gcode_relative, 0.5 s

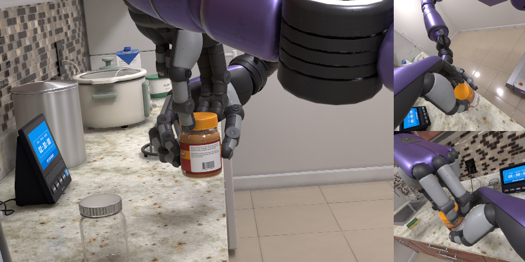R 725 -181 162, 1 84 -54, 100 -1 0, 68, tips 25 34 218, 41 128 219, 11 129 219, -18 75 98, -39 74 89. L 720 -170 235, 0 1 -100, 42 91 1, 64, tips 27 -35 218, 42 -124 220, 10 -126 219, -18 -75 98, -39 -73 89. Camera 677 1038 476, 4 -97 -22, -100 -2 -8

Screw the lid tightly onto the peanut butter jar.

T1 G91 G1 X0.0 Y0.0 Z0.0 A0.0 B0.0 C0.0 S53.7
T2 G91 G1 X0.4 Y-0.8 Z0.5 A0.0 B0.0 C11.1 S82.8
T2 M100 (thumb) 0.4 21.0 1.2
T2 M100 (index) 0.3 -16.5 0.2
T2 M100 (middle) 0.1 -15.8 1.4
T2 M100 (ring) 0.3 2.5 6.7
T2 M100 (little) 0.0 2.1 3.7
